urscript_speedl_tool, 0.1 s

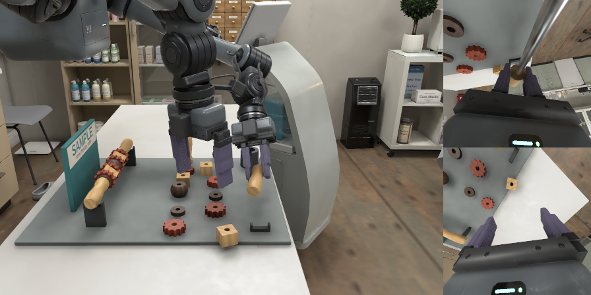R -32 291 635, 9 100 0, 72 -7 -69, 94. L 82 378 810, 7 78 -62, 94 -26 -21, 29. Camera 476, 0 36 93, 100 0 0

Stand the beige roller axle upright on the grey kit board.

speedl(in_tool([0.000, 0.000, 0.000, 0.00, 0.00, 0.00]), a=5) # right
rq_move(0) # right
speedl(in_tool([0.078, -0.026, -0.122, -0.19, 0.23, 1.38]), a=5) # left
rq_move(252) # left
